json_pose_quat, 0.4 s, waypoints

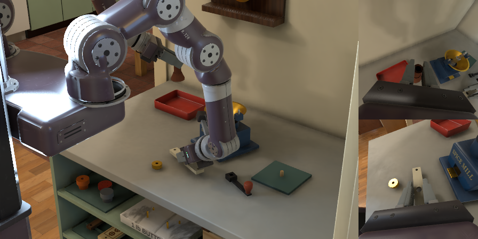R 423 -126 34, 27 77 -57, 95 -33 1, 26. L 632 72 206, 61 -57 -54, -68 -73 0, 22. Base. Camera -704 -1054 896, 68 57 -46, 64 -77 -2
{"right": {"position": [0.423, -0.126, 0.034], "rotation": [0.266, -0.722, -0.516, -0.377], "gripper": 0.026}, "left": {"position": [0.632, 0.072, 0.206], "rotation": [0.175, 0.817, -0.323, 0.444], "gripper": 0.022}, "base": [0.000, 0.000, 0.000]}

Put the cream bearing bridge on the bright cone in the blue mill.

{"right": {"position": [0.437, -0.127, 0.118], "rotation": [0.268, -0.717, -0.519, -0.380], "gripper": 0.000}, "left": {"position": [0.631, 0.072, 0.207], "gripper": 0.001}}
